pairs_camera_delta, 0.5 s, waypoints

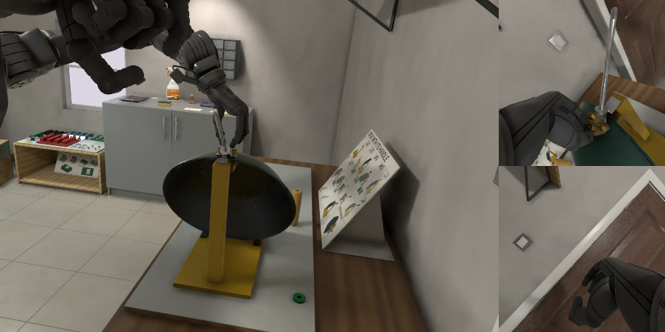R -63 -66 258, 57 80 18, 81 -51 -30, 11, tips 14 23 91, 14 56 92, 5 36 62, -8 34 55, -17 33 50. L -44 -52 787, -8 94 33, -93 -19 32, 10, tips 12 -26 104, 18 -51 106, 4 -47 105, -11 -43 102, -23 -45 92. Base. Camera 538, 8 -94 -33

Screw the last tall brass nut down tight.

R: position x=+0 y=+0 z=+0 rotation rx=-0.3 ry=-0.1 rz=+0.0 grip=+1 thumb thumb_x=+0 thumb_y=+0 thumb_z=+0 index index_x=+1 index_y=-1 index_z=+0 middle middle_x=+0 middle_y=+0 middle_z=+0 ring ring_x=+0 ring_y=+0 ring_z=+0 little little_x=+0 little_y=+0 little_z=-1 | L: position x=-1 y=+4 z=-1 rotation rx=+3.8 ry=-40.9 rz=-14.1 grip=+2 thumb thumb_x=+0 thumb_y=+1 thumb_z=+0 index index_x=+0 index_y=-2 index_z=+0 middle middle_x=+0 middle_y=-5 middle_z=+1 ring ring_x=+0 ring_y=-10 ring_z=+0 little little_x=+0 little_y=-10 little_z=+0 | base forward=+0 left=+0 turn_left=+0.0
